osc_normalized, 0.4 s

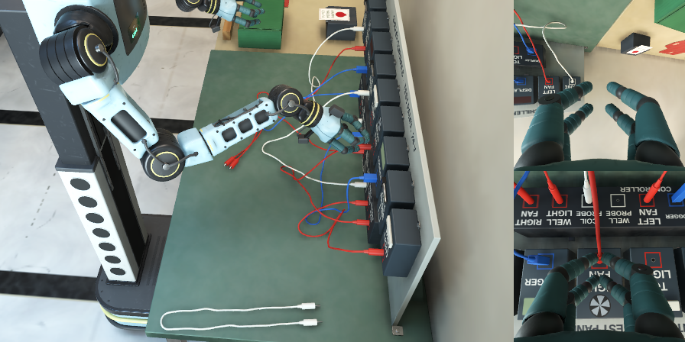R 647 -100 219, 84 0 -54, 0 100 1, 2, tips 18 -8 131, 19 10 131, -19 6 131, -19 -6 131. L 356 422 228, 87 31 -38, -34 94 0, 18, tips 18 18 131, 19 -17 131, -19 -17 131, -19 17 131. Base. Camera 465 -967 1112, -5 64 -76, 100 8 0

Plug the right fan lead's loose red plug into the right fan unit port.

[0.063, 0.000, 0.018, -0.014, -0.022, 0.001, 1.00, 0.000, 0.000, 0.000, 0.000, -0.006, 0.000, 0.000, 0.005, 0.001, 0.000, -0.005, 0.001, 0.000, 0.000, 0.000, 0.000, 0.000, 0.000, 0.66, 0.000, 0.000, 0.000, 0.000, 0.000, 0.000, 0.000, 0.000, 0.000, 0.000, 0.000, 0.000, 0.000, 0.000, 0.000]
